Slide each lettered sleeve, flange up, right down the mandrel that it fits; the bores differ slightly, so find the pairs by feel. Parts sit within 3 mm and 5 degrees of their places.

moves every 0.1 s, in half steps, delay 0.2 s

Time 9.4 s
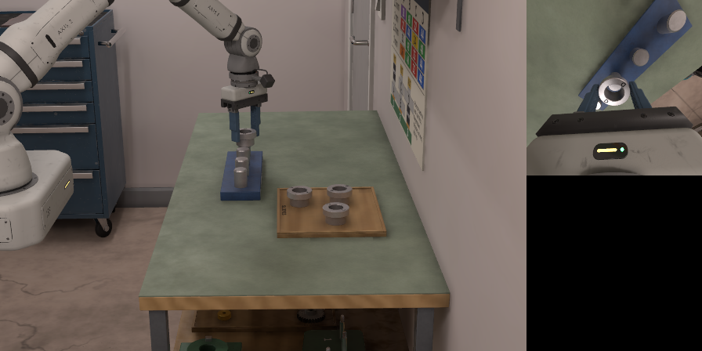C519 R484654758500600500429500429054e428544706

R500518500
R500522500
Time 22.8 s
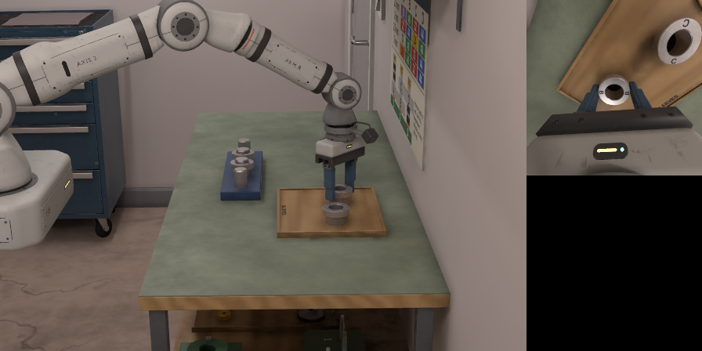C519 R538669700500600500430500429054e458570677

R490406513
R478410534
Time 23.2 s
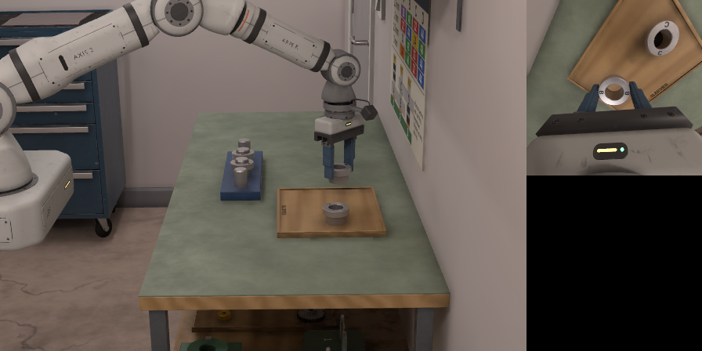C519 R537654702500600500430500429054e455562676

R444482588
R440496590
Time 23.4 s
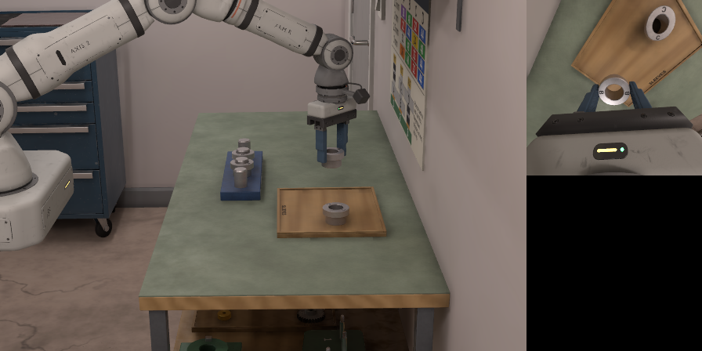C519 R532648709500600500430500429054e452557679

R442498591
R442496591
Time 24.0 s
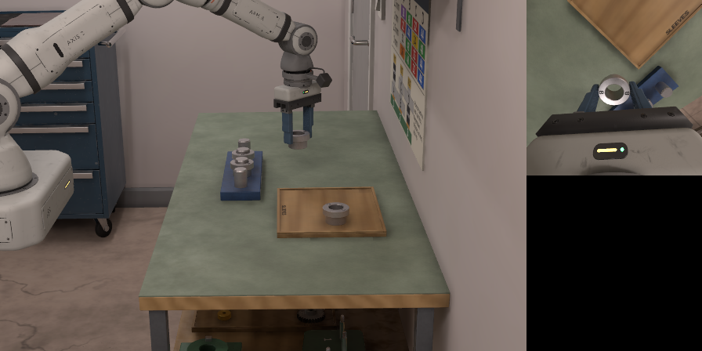C519 R513648740500600500430500429054e441551695

R440498590
R438504587
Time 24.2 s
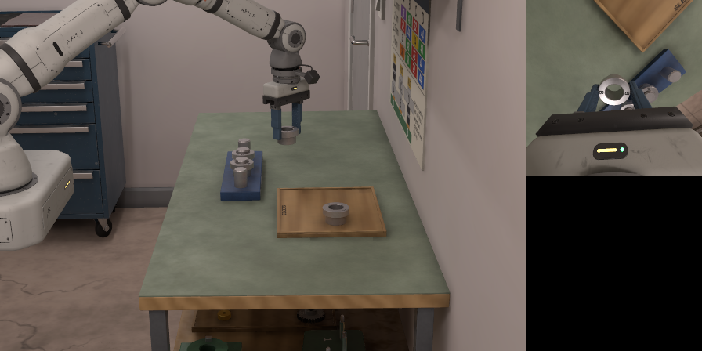C519 R508647747500600500430500429054e439551697

R438506582
R445508570
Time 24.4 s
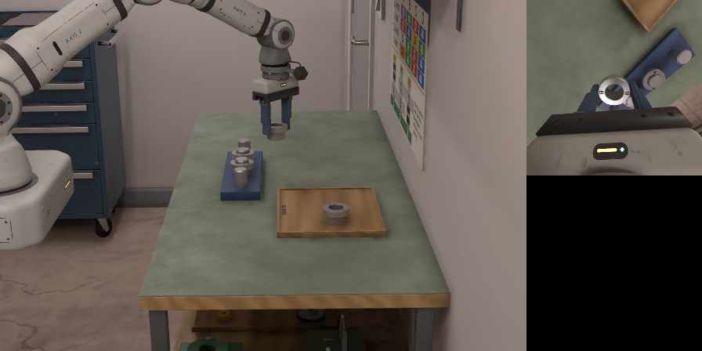C519 R502648756500600500430500429054e436551702

R453508556
R466506538
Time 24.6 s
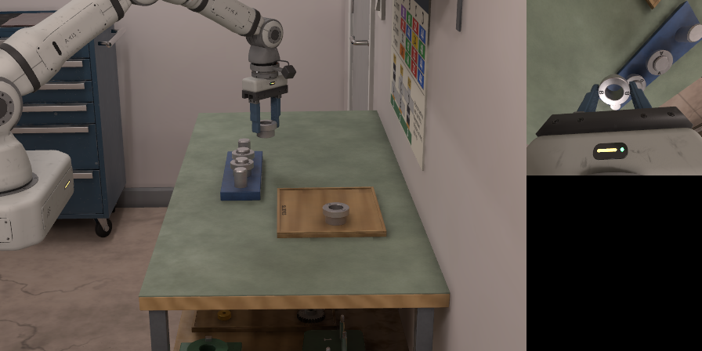C519 R495649766500600500430500429054e432553709

R476504525
R486500513
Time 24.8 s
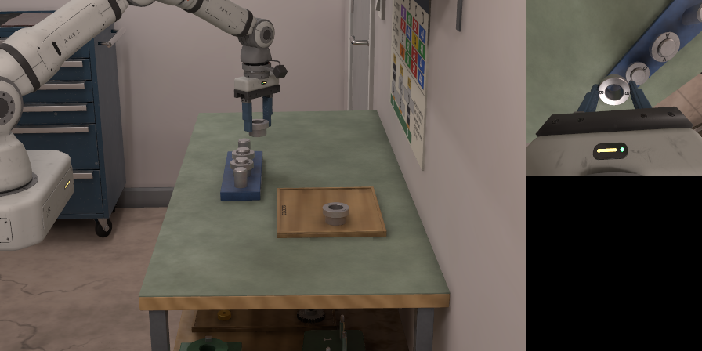C519 R491650770500600500430500429054e431553710

hold
hold
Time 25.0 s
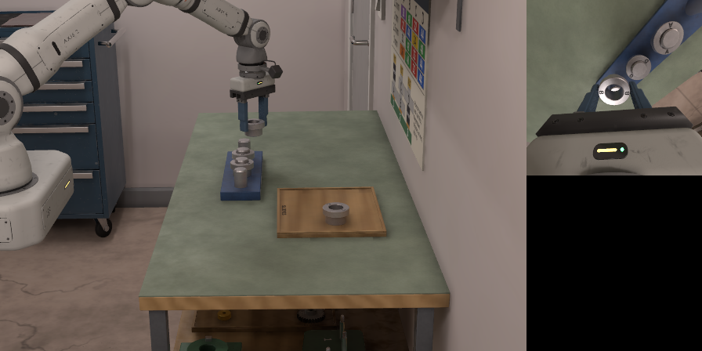C519 R489650772500600500430500429054e430553712

R501498498
R499500502
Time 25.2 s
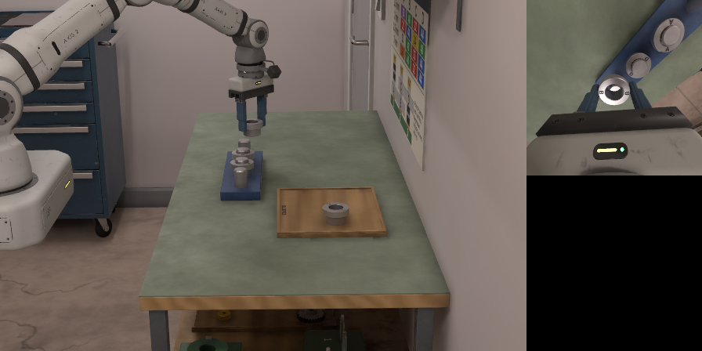C519 R489650772500600500430500429054e429553712

R489502510
R477506519
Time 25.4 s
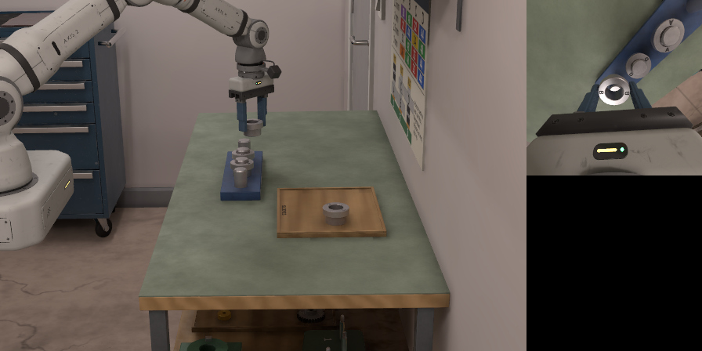C519 R489651772500600500430500429054e429553712

R473514523
R476520521
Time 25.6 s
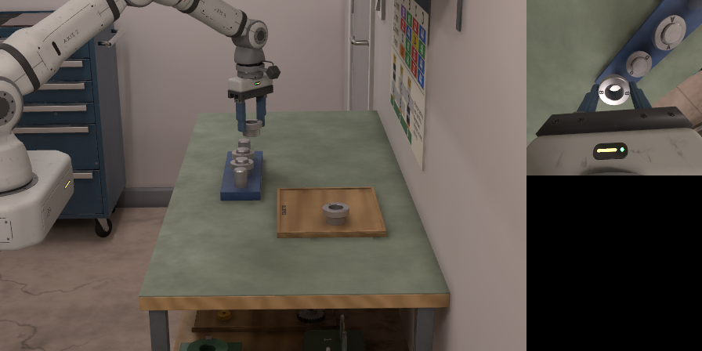C519 R487651774500600500430500429054e429554713

R486520513
R495518504
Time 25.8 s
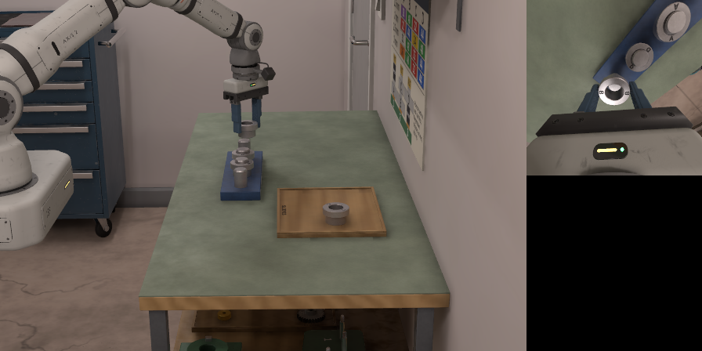C519 R485653776500600500430500429054e428554714

R500516500
R500518500
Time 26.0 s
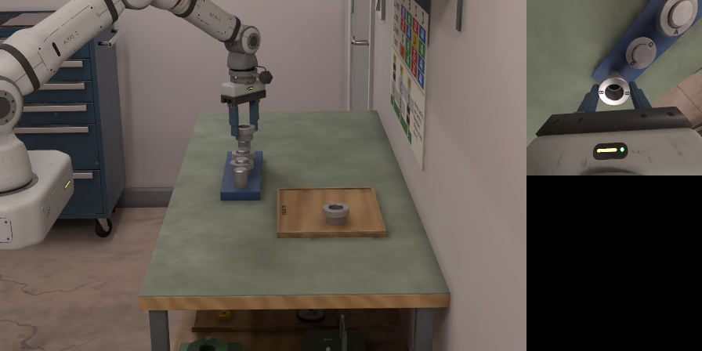C519 R484655777500600500430500429054e428555715

R501524498
R501528498
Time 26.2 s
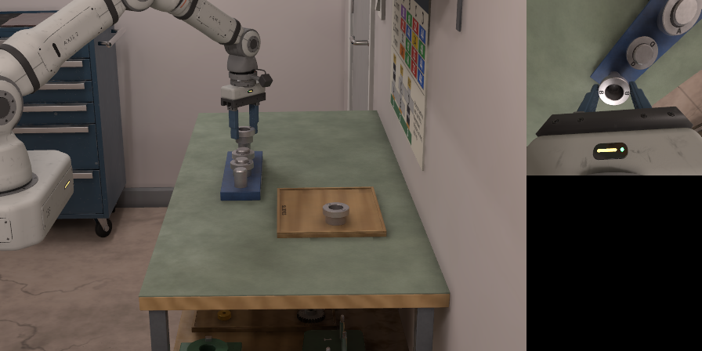C519 R484658777499600500430500429054e428557716

R501530498
R501528498
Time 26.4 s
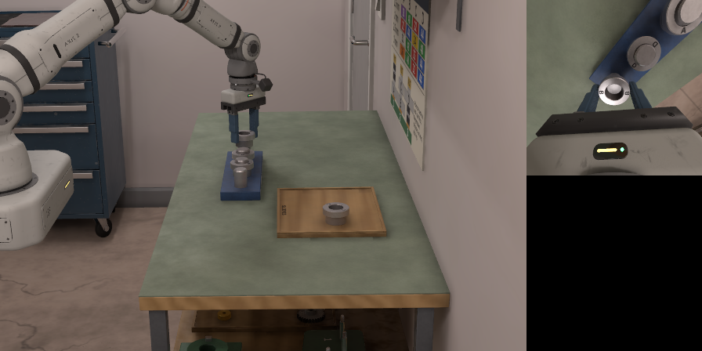C519 R484661777499600500430500429054e429559716

R501522498
R501516498
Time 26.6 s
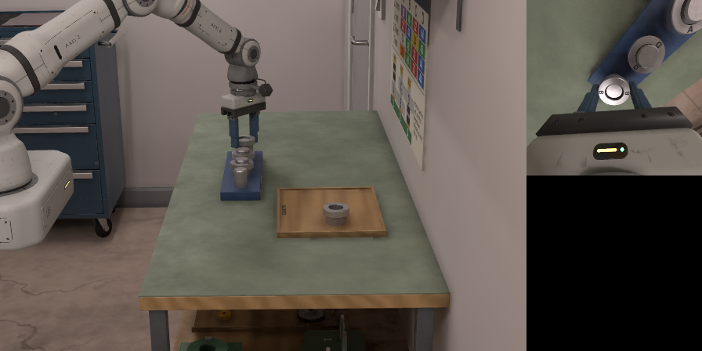C519 R484664777499600500430500429054e429560717

hold
hold
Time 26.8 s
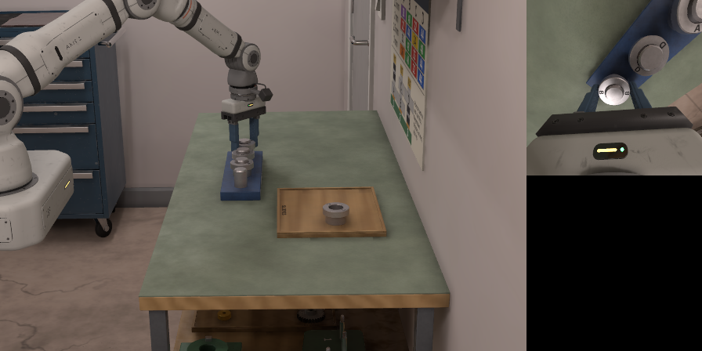C519 R484666777499600500430500429054e429561717

R503504499500500500510
hold
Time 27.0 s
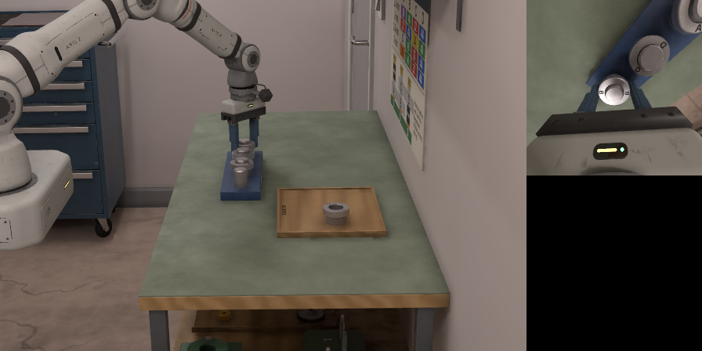C519 R484666777500600500430500429054e429561717

hold
hold
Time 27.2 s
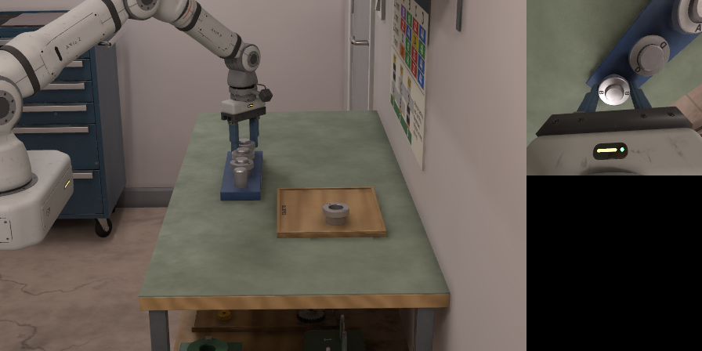C519 R484666777500600500430500429059e429561717

R497496501500500500508
R497478501
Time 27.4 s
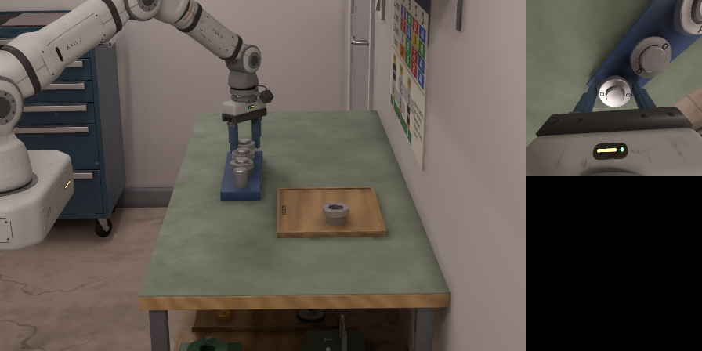C519 R484666777500600500430500429064e430562717

R499456497
R504428489
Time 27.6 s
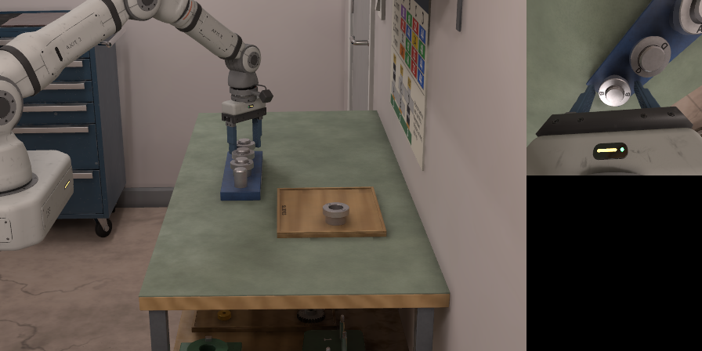C519 R484666777500600500430500429072e430562717

R512418472
R526436443
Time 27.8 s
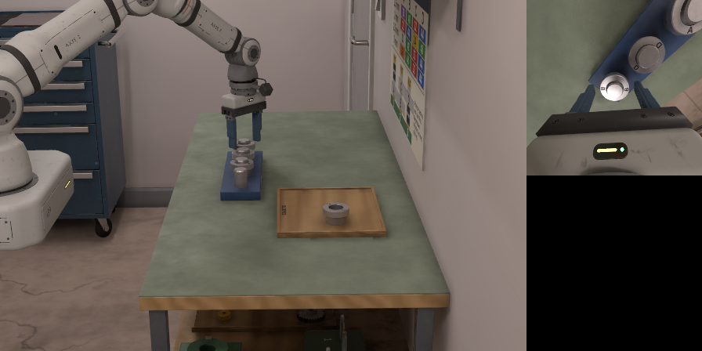C519 R484660777500600500430500429072e429559717

R540468415
R547494400
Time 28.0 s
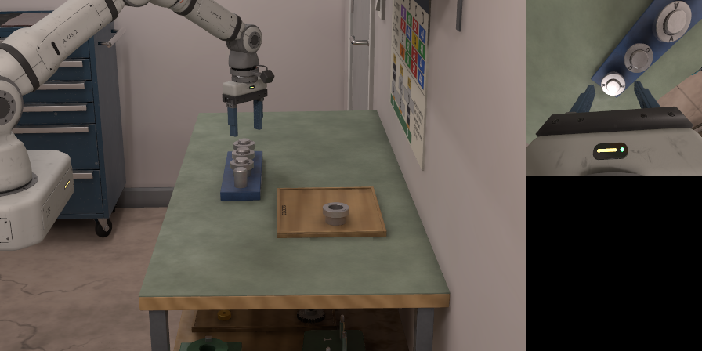C519 R486652773500600500430500429072e428554714

R548502398
R548504398
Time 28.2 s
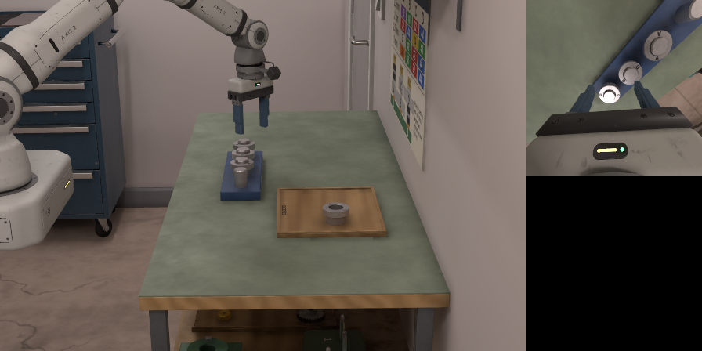C519 R490650764500600500430500429072e429549709

R548504398
R548506398
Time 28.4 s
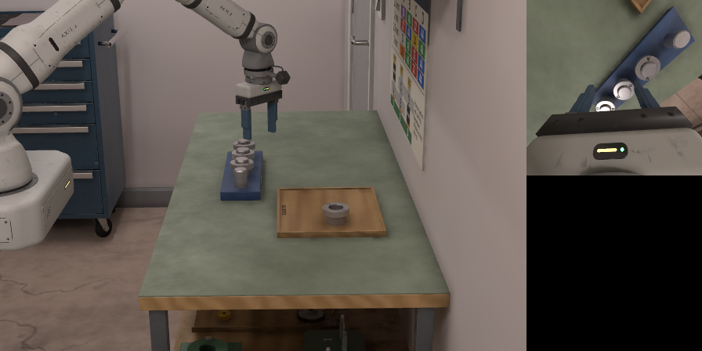C519 R495650753500600500430500429072e432546703

R548504398
R548502398
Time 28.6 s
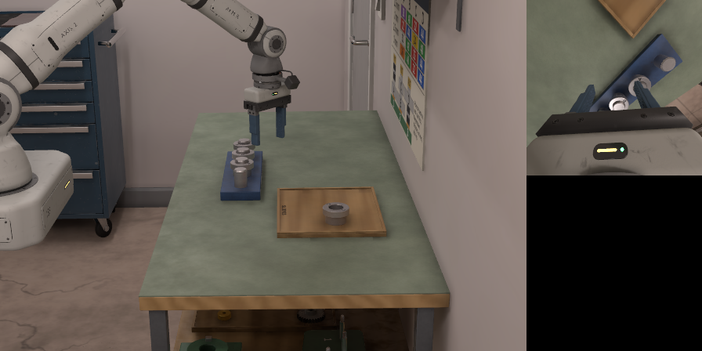C519 R501651740499600500430500429072e436544696

R548504398
R548506398
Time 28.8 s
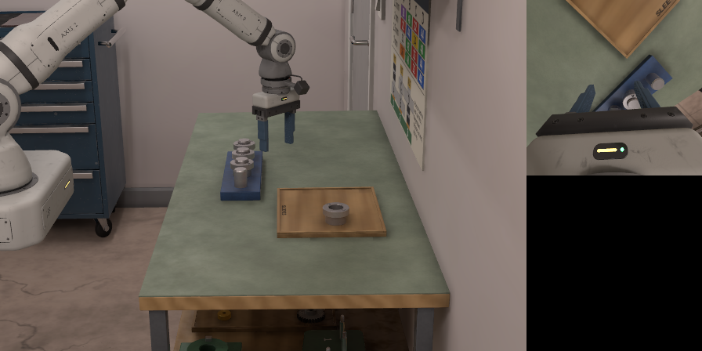C519 R505651732500600501430500429072e437544693

R548506398
R548504398
